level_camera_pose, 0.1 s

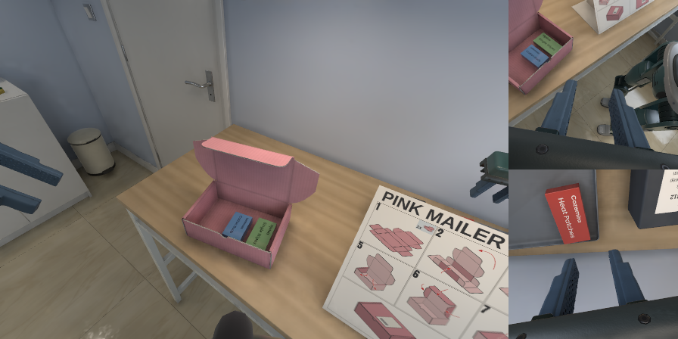R 541 398 383, 11 95 29, -92 -1 39, 34. L -261 202 204, 74 67 5, 7 0 -100, 36. Base. Head -4 40. Camera 578, 0 64 77, 100 0 0
R635600346511595529408499539034 L435550301574567505507500400036 B500500500 E500500

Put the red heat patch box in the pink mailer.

R640609343513595529409500542071
